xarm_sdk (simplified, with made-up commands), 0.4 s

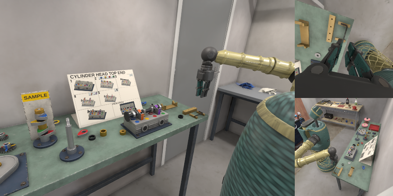R 568 -414 163, 1 1 -100, -100 5 -1, 19. Base. Camera 90 432 456, 71 -61 -35, -64 -77 5
arm.set_servo_cartesian([567.5, -414.2, 163.5, -179.5, 0.4, -92.7])
arm.set_gripper_position(144)
base.move(0.0, 0.0, 0.0)

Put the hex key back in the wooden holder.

arm.set_servo_cartesian([568.1, -409.2, 179.2, -179.6, 0.5, -92.7])
